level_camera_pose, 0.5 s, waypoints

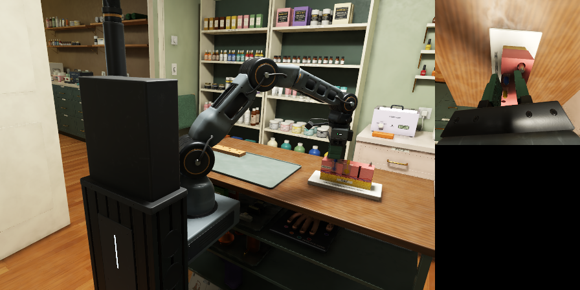R 434 309 968, 0 100 0, 29 0 96, 27. Base. Camera 432, 1 28 96, 100 -3 0
R609577492500600500529500596027 B500500500

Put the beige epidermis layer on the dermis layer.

R583576516500600500536500593040
